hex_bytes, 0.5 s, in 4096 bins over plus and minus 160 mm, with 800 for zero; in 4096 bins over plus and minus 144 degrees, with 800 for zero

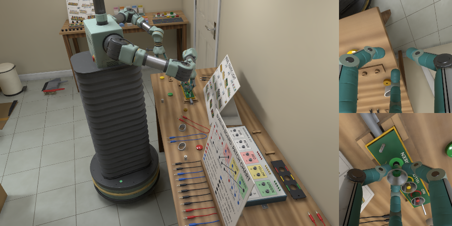R 94 947 1598, -2 100 0, -62 -1 79, 21, tips 0 -17 146, 18 10 146, -16 9 146. L -116 940 1982, 0 100 0, -38 0 92, 41, tips 0 29 147, 25 -14 146, -25 -14 146. Base. Camera 1016, -2 58 81, 100 4 0

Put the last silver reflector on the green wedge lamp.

7FD7FA8B7800800800F47800800800800800800800800800800800800800800800B5C800800800800800800800800800800800800
